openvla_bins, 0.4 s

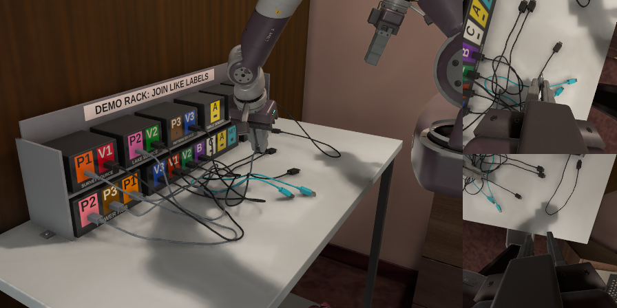R 354 -241 1126, -29 87 40, 20 -36 91, 29. L 66 -23 1045, 18 69 70, 90 17 -41, 10. Base. Camera 490, 1 -93 -38

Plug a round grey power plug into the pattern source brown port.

128 128 128 128 128 128 79 88 107 124 129 37 90 0 128 128 128
